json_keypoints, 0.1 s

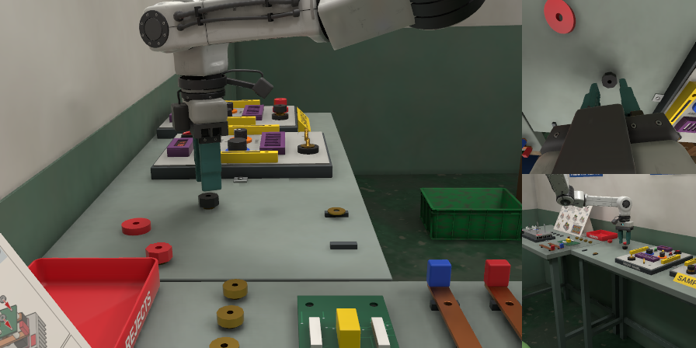R 792 6 48, 0 0 -100, 24 -97 0, 38. Base. Camera 734 823 310, -3 -95 -30, -100 3 -3
{"arm": {"points": [792.0, 6.0, 168.4, 784.6, 34.0, 48.4, 798.6, -22.1, 48.4]}, "base": [0.0, 0.0, 0.000]}

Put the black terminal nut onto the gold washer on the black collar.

{"arm": {"points": [793.0, 5.5, 166.3, 785.4, 33.5, 46.3, 799.6, -22.6, 46.3]}, "base": [0.1, 0.0, 0.000]}
